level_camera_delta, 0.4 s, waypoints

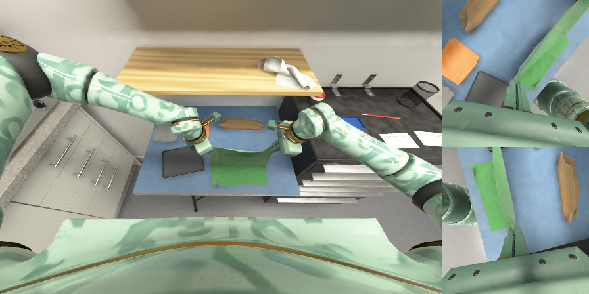R 203 495 299, -24 96 15, 0 -16 99, 2. L -45 495 299, 25 96 16, 44 4 -90, 2. Base. Head 0 58. Camera 1486, 0 85 53, 100 0 0

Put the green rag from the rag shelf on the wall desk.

R500534544505500501498 L500534545504499500498 B500500500
